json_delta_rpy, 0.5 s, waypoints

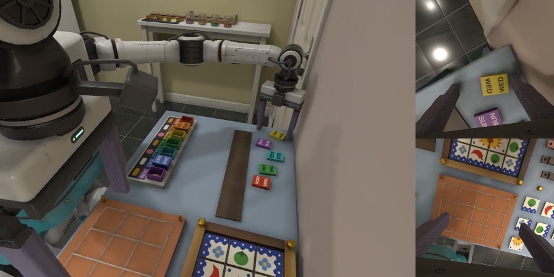R 318 -209 224, 0 0 -100, 0 -100 0, 128. L 621 339 15, 0 0 -100, 90 -44 0, 94. Base. Camera 474 -357 504, -9 78 -62, 99 14 3

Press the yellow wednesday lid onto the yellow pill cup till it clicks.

{"right": {"position": {"x": -0.3, "y": -0.1, "z": 0.1}}, "left": {"position": {"x": 0.0, "y": 0.4, "z": -0.9}, "rotation": {"roll": 0.0, "pitch": 0.0, "yaw": 0.1}, "grip": 0.43}, "base": {"forward": -0.2, "left": 0.0, "turn_left": 0.0}}
